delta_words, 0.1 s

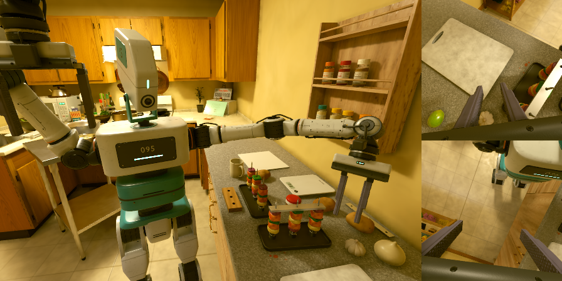R -346 103 410, 0 100 0, 94 0 35, 128. L 383 393 446, -29 89 -34, -76 0 65, 38. Base. Camera 1487, -1 33 94, 100 2 0

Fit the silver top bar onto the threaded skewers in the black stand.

R right 0 L right 25 down 3 away 16 tipnear 2 ccw 8 tipleft 1
